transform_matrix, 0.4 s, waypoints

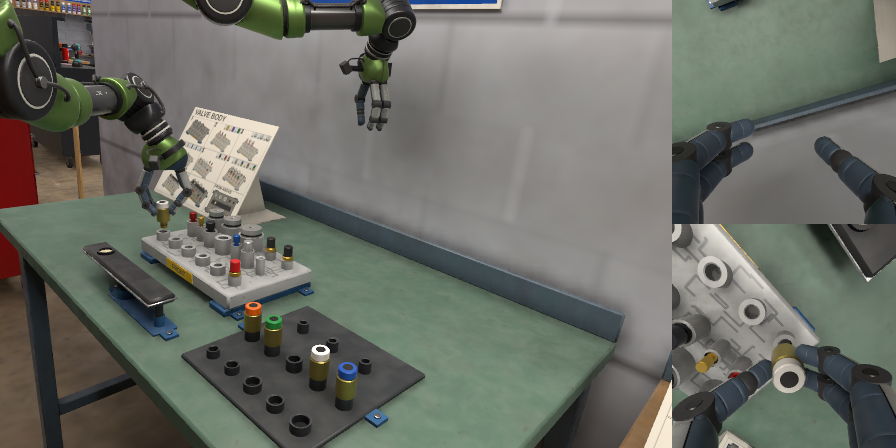R 295 256 109, -3 1 -100, -100 8 3, 17, tips 0 -17 144, 12 18 147, -12 17 146. L 744 302 312, 0 0 -100, -17 99 0, 53, tips 0 36 146, 12 -34 147, -12 -34 147. Base. Camera 400 -798 440, 24 92 -32, 97 -23 9
right matrix: -0.083 -0.996 -0.034 0.295 -0.997 0.083 0.006 0.256 -0.003 0.034 -0.999 0.109; gripper: 0.017; thumb: 0.000 -0.017 0.144; index: 0.012 0.018 0.147; middle: -0.012 0.017 0.146
left matrix: -0.986 -0.169 0.000 0.744 -0.169 0.986 -0.005 0.302 0.000 -0.005 -1.000 0.312; gripper: 0.053; thumb: 0.000 0.036 0.146; index: 0.012 -0.034 0.147; middle: -0.012 -0.034 0.147
base: 0.000 0.000 0.000

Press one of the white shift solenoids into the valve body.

right matrix: -0.082 -0.994 -0.068 0.295 -0.997 0.083 -0.008 0.255 0.014 0.067 -0.998 0.103; gripper: 0.003; thumb: 0.000 0.003 0.135; index: 0.012 -0.001 0.139; middle: -0.012 -0.001 0.139
left matrix: -0.986 -0.168 0.000 0.744 -0.168 0.986 -0.004 0.302 0.000 -0.004 -1.000 0.312; gripper: 0.054; thumb: 0.000 0.037 0.146; middle: -0.012 -0.035 0.147
